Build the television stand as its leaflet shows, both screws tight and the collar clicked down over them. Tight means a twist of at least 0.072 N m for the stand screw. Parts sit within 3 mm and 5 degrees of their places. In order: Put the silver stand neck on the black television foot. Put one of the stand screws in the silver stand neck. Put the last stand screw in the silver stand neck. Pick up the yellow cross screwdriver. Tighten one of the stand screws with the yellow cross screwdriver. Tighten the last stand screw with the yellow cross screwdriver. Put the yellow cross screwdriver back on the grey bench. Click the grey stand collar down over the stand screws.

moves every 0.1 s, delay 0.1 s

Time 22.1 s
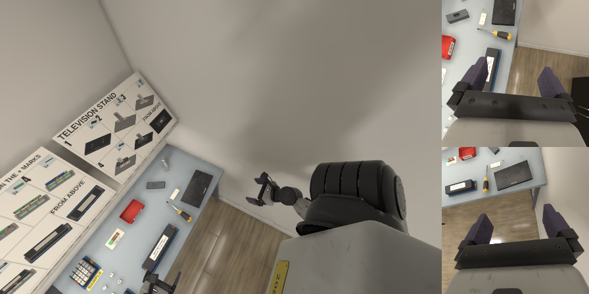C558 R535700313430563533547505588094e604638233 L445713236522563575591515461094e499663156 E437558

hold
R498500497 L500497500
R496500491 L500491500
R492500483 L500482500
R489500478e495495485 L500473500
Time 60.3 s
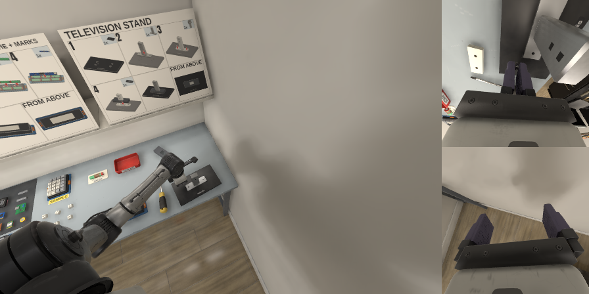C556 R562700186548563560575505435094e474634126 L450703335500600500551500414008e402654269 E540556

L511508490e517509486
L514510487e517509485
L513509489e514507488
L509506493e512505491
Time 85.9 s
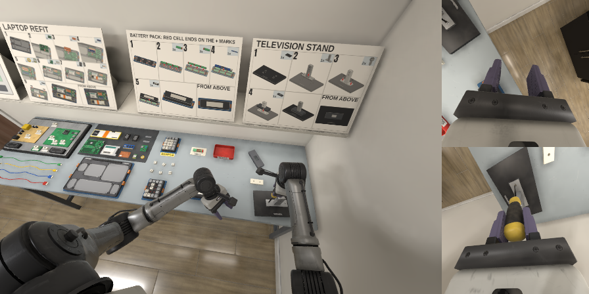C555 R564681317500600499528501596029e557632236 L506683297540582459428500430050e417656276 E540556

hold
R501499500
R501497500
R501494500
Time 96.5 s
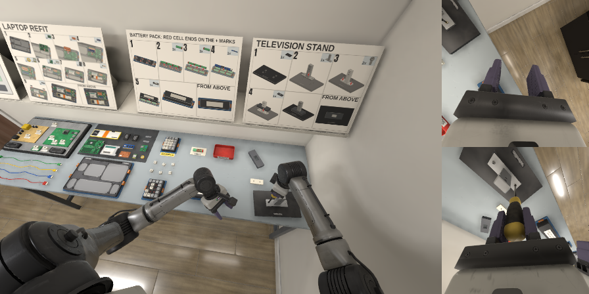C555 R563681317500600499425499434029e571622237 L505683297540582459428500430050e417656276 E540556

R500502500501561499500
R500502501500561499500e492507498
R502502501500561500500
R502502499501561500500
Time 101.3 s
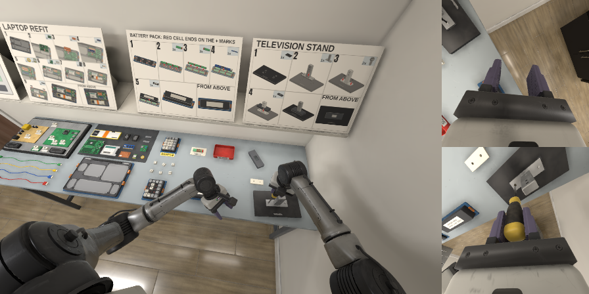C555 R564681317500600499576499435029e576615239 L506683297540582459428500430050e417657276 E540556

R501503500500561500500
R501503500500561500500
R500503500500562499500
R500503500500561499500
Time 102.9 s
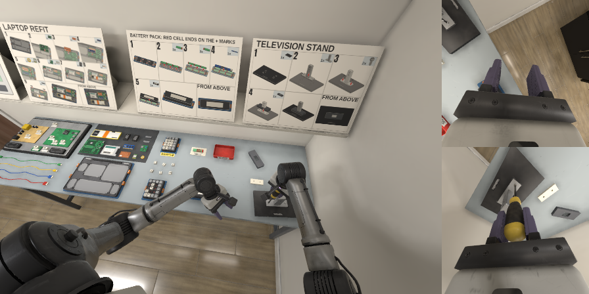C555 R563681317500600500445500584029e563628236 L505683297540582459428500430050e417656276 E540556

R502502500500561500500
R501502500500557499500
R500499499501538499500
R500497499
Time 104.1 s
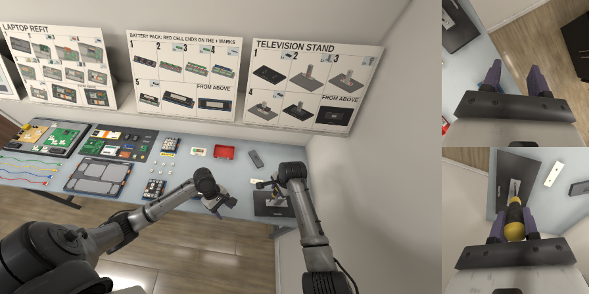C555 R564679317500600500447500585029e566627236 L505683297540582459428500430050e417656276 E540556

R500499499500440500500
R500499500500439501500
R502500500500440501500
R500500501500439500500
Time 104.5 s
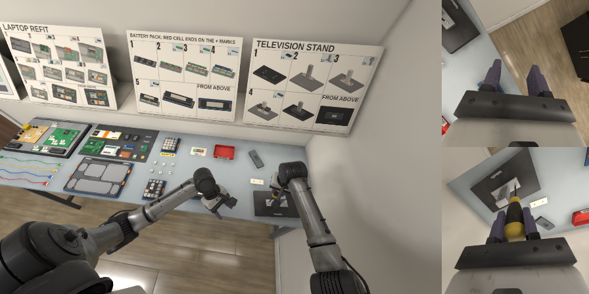C555 R564679317500600500401500515029e570624236 L506683297540582459428500430050e417656276 E540556

R499500500500440500500e510489503
R499499499500440500500
R501499500500440500500
R500500500500440500500
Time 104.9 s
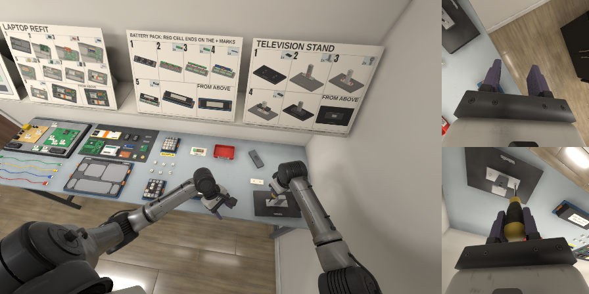C555 R564679317500600500424500435029e573620237 L506683297540582459428500430050e417656276 E540556

R499500500500440500500
R500500499500440500500
R502499500500440501500
R502499501500440501500
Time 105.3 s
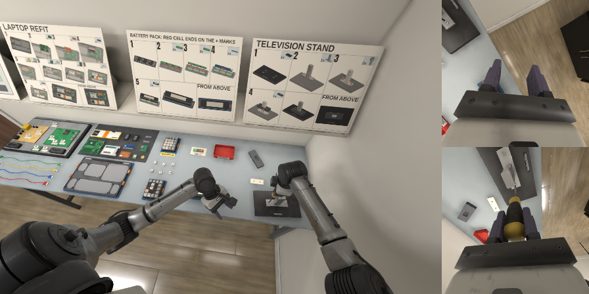C555 R564679317500600500498500400029e576617238 L506683297540582459428500430050e417656276 E540556

R500499501500439500500
R500500501500439500500e505489504
R500500500500439500500
R501500500500444500500
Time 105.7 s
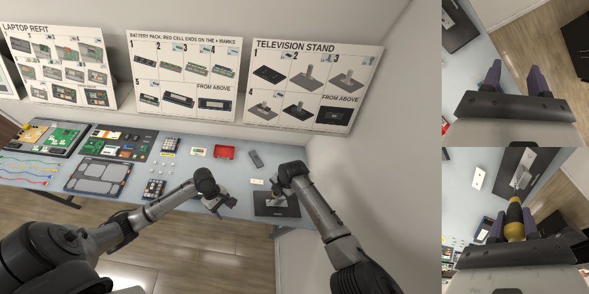C555 R564679317500600499575500434029e577613239 L505683297540582459428500430050e417657276 E540556

R499499499500464500500
R500500500500485500500
hold
hold
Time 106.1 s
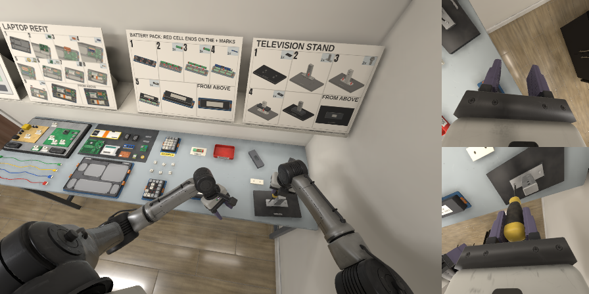C555 R564679317500600500596500471029e578612239 L505683297540582459428500430050e417656276 E540556

R499502500
R499505500
R499507500
R500506500500504500500
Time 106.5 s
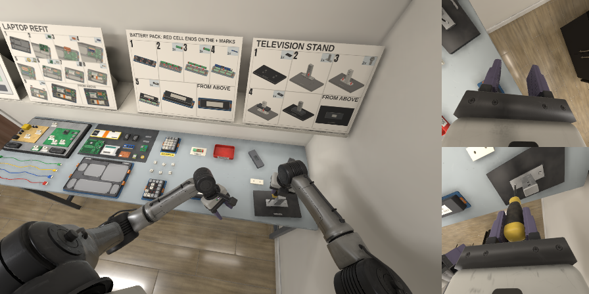C555 R564680317500600500596500471029e577612240 L505683297540582459428500430050e417656276 E540556

R500504500500523500500
R501502500500545500500
R501502500500558500500
R499502499501561499500e497507497
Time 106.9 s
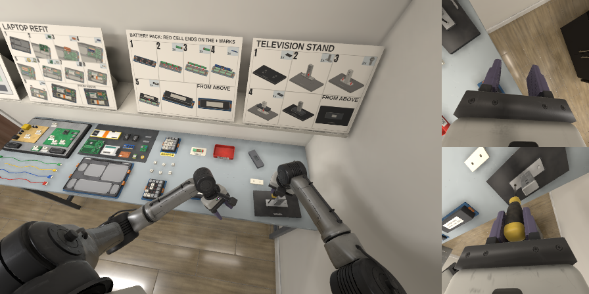C555 R564681317500600499576500435029e576615239 L505683297540582459428500430050e417656276 E540556

R499502500500561499500
R499502500500561499500
R501502500500562500500
R501502499501562500500
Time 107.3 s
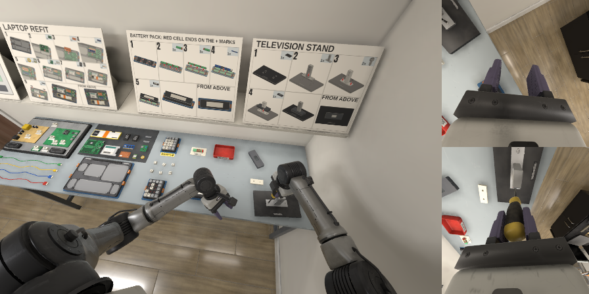C555 R563681317500600499501499400029e574618238 L506684297540582459428500430050e417657276 E540556

R501502499501562500500
R499502501500561499500e494507498
R499502501500561499500
R501502501500561500500
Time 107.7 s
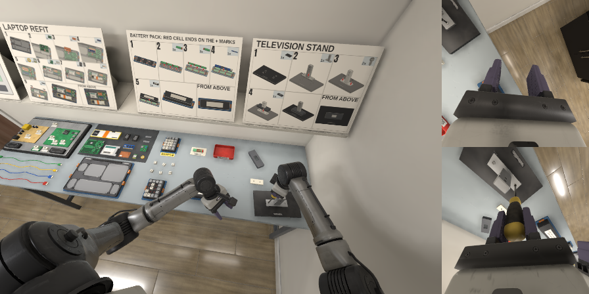C555 R563681317500600499425499434029e571621238 L506683297540582459428500430050e417657276 E540556

R501502499501561500500
R500502500501561499500
R499502499501561499500
R501502501500561500500
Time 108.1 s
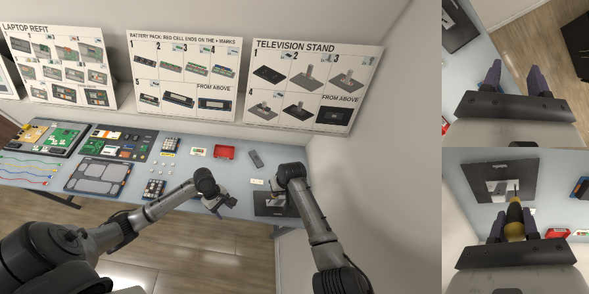C555 R563681317500600499401500514029e568625236 L506683297540582459428500430050e417656276 E540556

R501502500501561500500e492508499
R501502501500561500500
R500502499501561499500
R500502499501561499500
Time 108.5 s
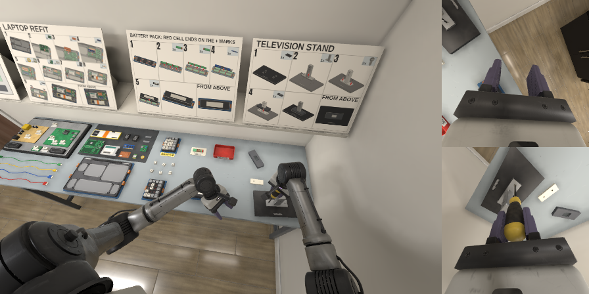C555 R563681317500600499437501577029e565627236 L506683297540582459428500430050e417656276 E540556

R500502499501561499500
R501501501500557500500
R501499500500538500500e495503500
R501496500
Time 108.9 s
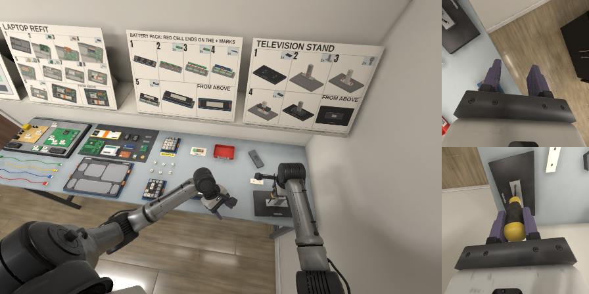C555 R563681317500600499522501597029e559631236 L505683297540582459428500430050e417656276 E540556

R501494500
R501493500500497500500
R499495501500477500500
R499498500500455500500
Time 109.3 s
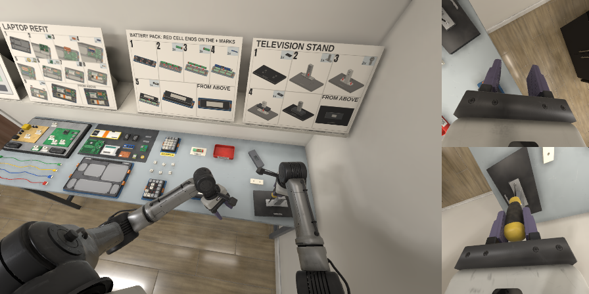C556 R564679317500600500524500597029e561630236 L505683297540582459428500430050e417656276 E540556

R500499500500442500500
R500500499500440500500
R501499500500439501500
R500500501499440501500
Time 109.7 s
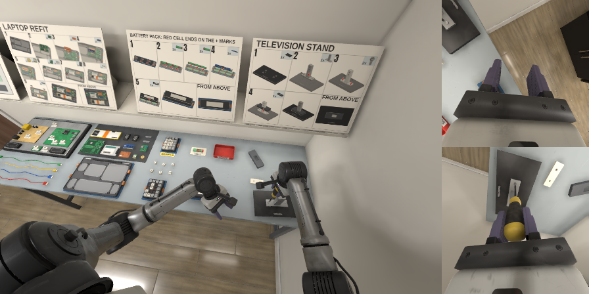C555 R563679317500600500447500585029e566627236 L506683297540582459428500430050e417656276 E540556

R500500500500440500500e513489502
R499500500500439500500
R500500499500439500500
R501499499500440501500
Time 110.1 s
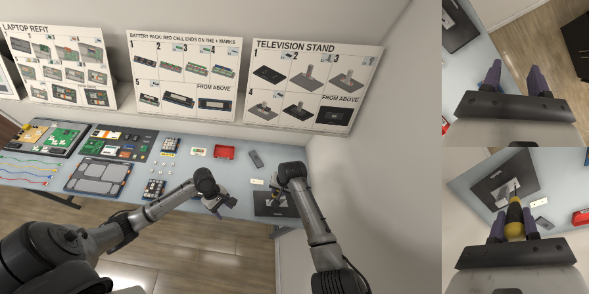C555 R563679317500600500401500515029e570623236 L506683297540582459428500430050e417656276 E540556

R501499500500440501500
R500500500500440500500
R500500500500440500500
R500500500500439500500
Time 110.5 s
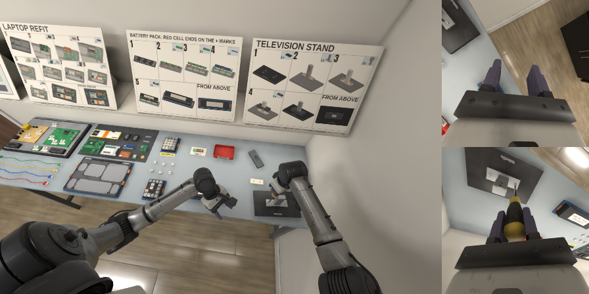C556 R563679317500600500423500436029e573620237 L506683297540582459428500430050e417656276 E540556

R500499500500440500500e508489503
R500499500500440500500
R500499500500440500500
R500500500500439500500
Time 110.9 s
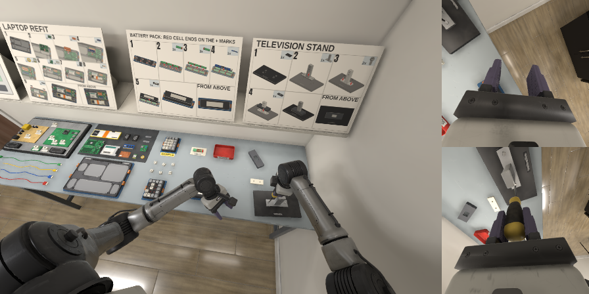C555 R564679317500600500498500400029e576616238 L506683297540582459428500430050e417656276 E540556

R501500501500439501500
R502500500500439501500
R500499500500440500500
R500499500500444500500
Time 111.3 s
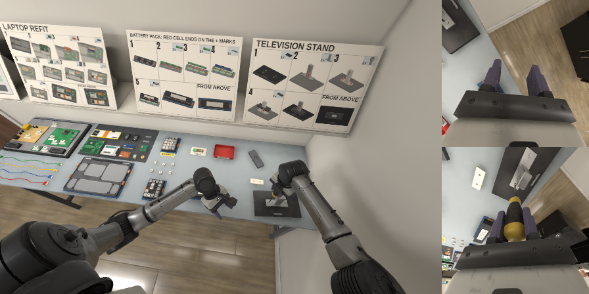C555 R564679317500600500575500434029e577613239 L506683297540582459428500430050e417656276 E540556

R500499501500463500500e503492503
R500500500
hold
R500500499500500500500
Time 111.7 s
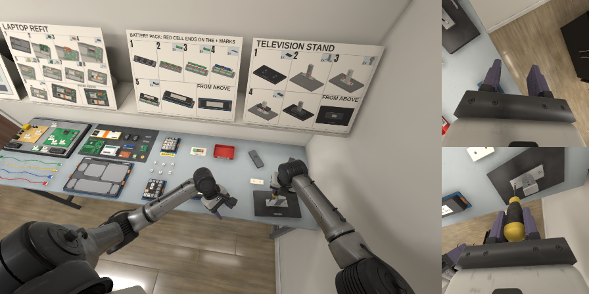C555 R564679317500600500596500471029e578611240 L506683297540582459428500430050e417656276 E540556

R500500500
R500503500
R500506500
R500508500
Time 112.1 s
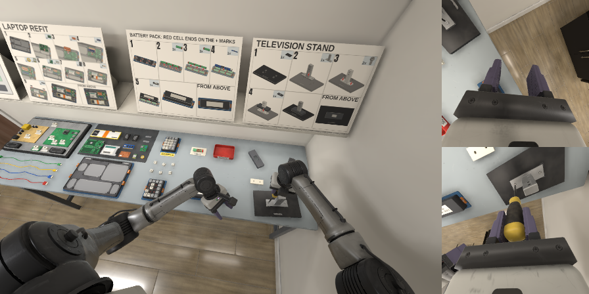C555 R564680317500600500596500471029e578612240 L506683297540582459428500430050e417656276 E540556

R500507500500503500500
R501504500500523500500
R501503500500546500500
R499503500500558499500
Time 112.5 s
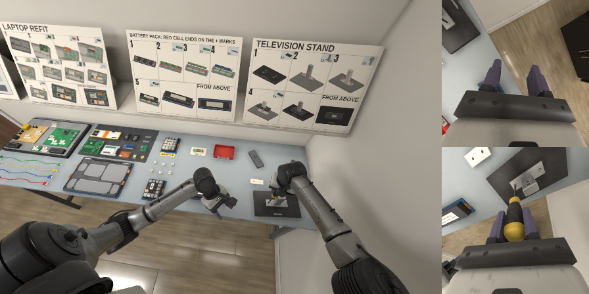C555 R564681317499600499582500443029e576613239 L505683297540582459428500430050e417656276 E540556

R499503500500560499500
R499503500500561499500
R501503499501562500500e497508496
R501503499501562500500
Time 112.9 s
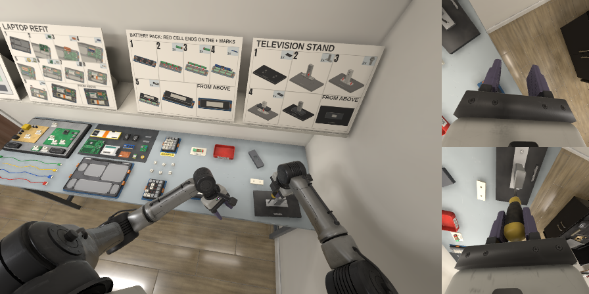C555 R564681317500600499512499401029e574616239 L506683297540582459428500430050e417656276 E540556

R500503499501562500500
R499503500500561499500
R499503500500561499500
R501503500500561500500
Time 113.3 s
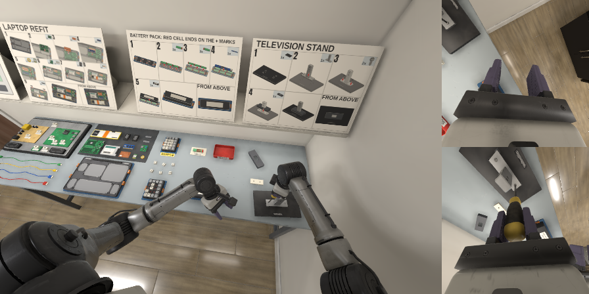C555 R563681317500600499433499426029e572620238 L506683297540582459428500430050e417656276 E540556

R501503499501561500500e496508497
R499503499501561499500
R499503501500562499500
R501503501500561500500
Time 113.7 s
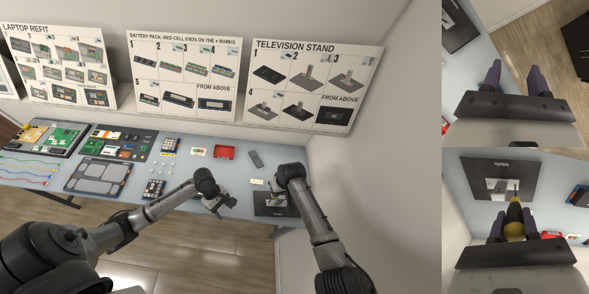C555 R563681317500600499400500503029e569623237 L506683297540582459428500430050e417657276 E540556

R501503499501561500500
R500503500501561499500
R500503499501562499500
R501503501500561500500e491507499
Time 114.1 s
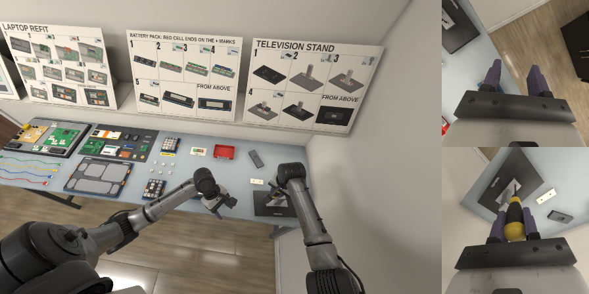C556 R563681317500600499437501577029e565627236 L505683297540582459428500430050e417656276 E540556

R501503499501561500500
R500503499501561499500
R500502499501558499500
R501500500500538500500
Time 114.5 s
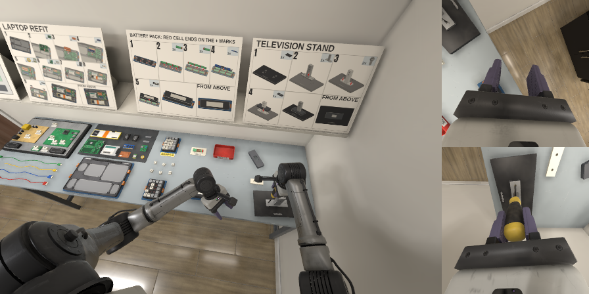C555 R563681317500600499506501600029e562629236 L505683297540582459428500430050e417656276 E540556

R501497501500516500500
R500494501
R499493500500496499500
R500495500500476500500
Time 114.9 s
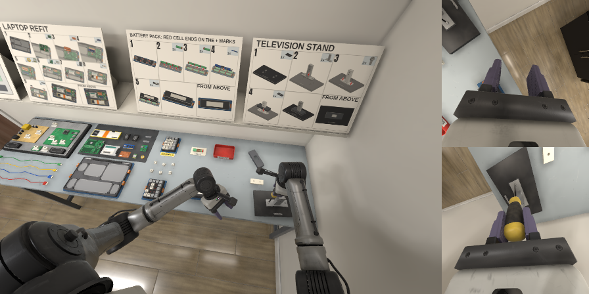C556 R564680317500600499528500596029e560630236 L506683297540582459428500430050e417656276 E540556

R501498500500454501500
R502499500500443501500e515490500
R500500499500440500500
R499500500500440500500
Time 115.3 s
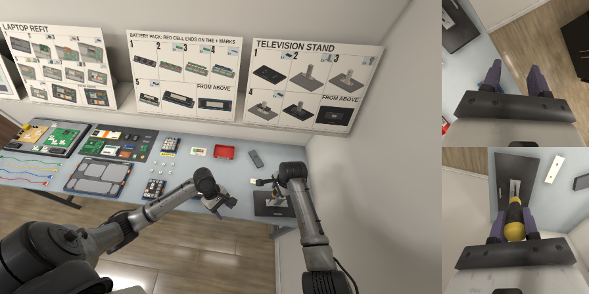C555 R564679317500600500456500590029e565627236 L506683297540582459428500430050e417656276 E540556

R498500499500440500500
R501499500500440501500
R501500500500440501500
R501500500500439500500e512488504
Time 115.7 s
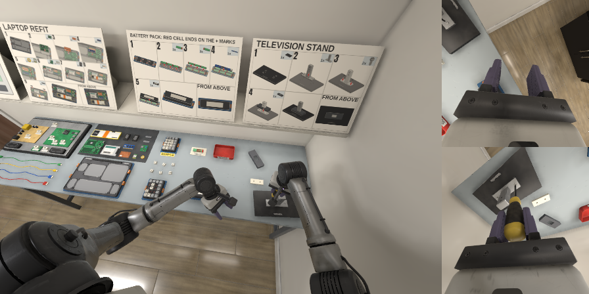C555 R564679317500600500403500526029e569624236 L506683297540582459428500430050e417656276 E540556

R499500500500440500500
R500499500500440500500
R500500499500440500500
R500500500500440500500
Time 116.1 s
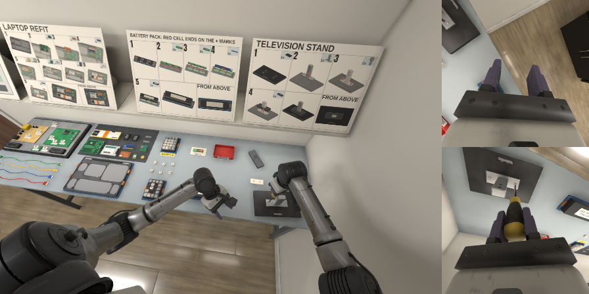C555 R563679317500600500417500444029e573620237 L505683297540582459428500430050e417656276 E540556

R500500500500440500500
R500499500500439500500
R500499500500439500500
R500499500500440500500
